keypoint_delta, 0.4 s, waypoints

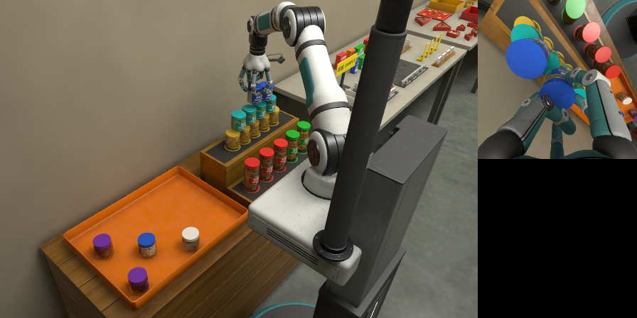R 91 766 1470, 0 100 0, -71 0 -70, 49, tips 0 28 100, 34 -11 148, 21 28 146, -21 27 147, -33 -12 148. Base. Camera 1141, 2 61 79, 100 -4 0

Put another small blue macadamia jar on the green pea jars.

R503514503489500490510500511t500500501i483506493m494493497r506494498l517505493 B500500500
